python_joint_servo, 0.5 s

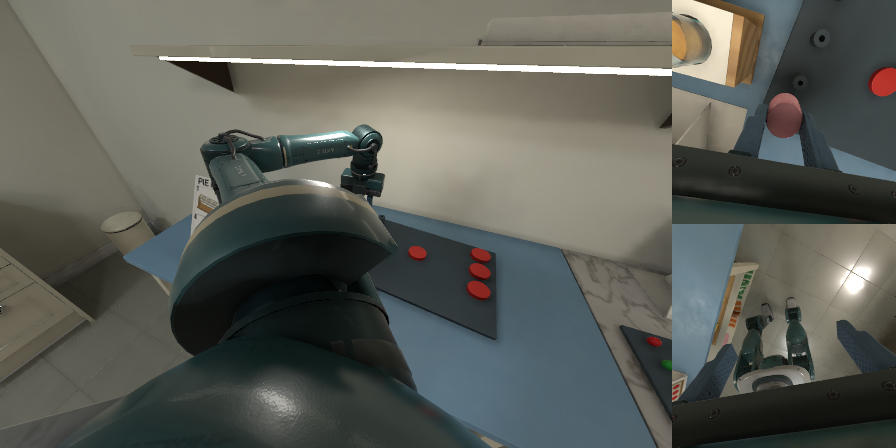R joints 129 41 -92 116 -54 97 -103, 327 -130 403, 0 0 -100, 0 -100 0, 110. L joints 95 111 -96 103 -95 88 -130, 258 595 186, 1 5 -100, 84 -55 -2, 36. Torso joints 481. Base. Head 75 39. Camera 51 83 571, 20 76 -62, 97 -25 0
right.servo_j([2.245, 0.709, -1.613, 2.020, -0.935, 1.699, -1.798])
right.gripper.move(0.110)
left.servo_j([1.657, 1.931, -1.667, 1.801, -1.654, 1.542, -2.275])
left.gripper.move(0.036)
torso.move(0.481)
base.move(0.000, 0.000, 0.000)
head.move(1.316, 0.674)

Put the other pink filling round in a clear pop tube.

right.servo_j([2.240, 0.711, -1.616, 2.026, -0.940, 1.694, -1.797])
left.servo_j([1.686, 2.012, -1.603, 1.526, -1.679, 1.616, -2.464])
left.gripper.move(0.034)
torso.move(0.484)
head.move(1.314, 0.674)
